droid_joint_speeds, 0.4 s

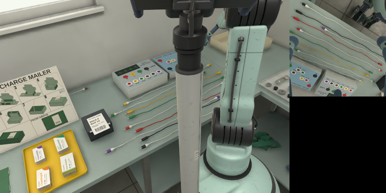R joints 45 -9 104 6 79 -136, 258 -233 358, 0 0 -100, 0 100 0, 142, tips 0 -82 147, 71 41 147, -71 41 147. Torso joints 269. Base. Camera -284 431 785, 68 -34 -65, -49 -87 -6

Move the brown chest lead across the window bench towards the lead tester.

[0.00, -0.01, 0.01, 0.00, 0.00, 0.00, 0.00, 0.000, 0.000, 0.000, 0.000, 0.000, 0.000, 0.000, 0.000, 0.000, 0.000, 0.074, -0.092, 0.045]
